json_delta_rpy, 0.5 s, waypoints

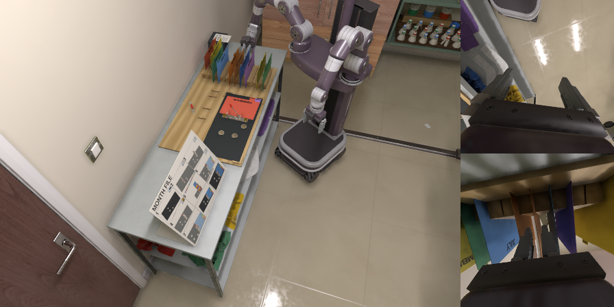R 256 -473 95, 82 46 -35, -50 86 -3, 20. L 403 228 114, 0 0 -100, 0 100 0, 94. Base. Camera 1416 864 1482, -34 -47 -81, -75 65 -6

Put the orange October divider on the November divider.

{"right": {"position": {"x": 9.0, "y": 5.5, "z": -2.9}, "rotation": {"roll": -0.1, "pitch": 0.0, "yaw": 0.0}}, "left": {"position": {"x": 0.1, "y": -0.2, "z": 0.0}}, "base": {"forward": 0.2, "left": 0.1, "turn_left": 0.0}}
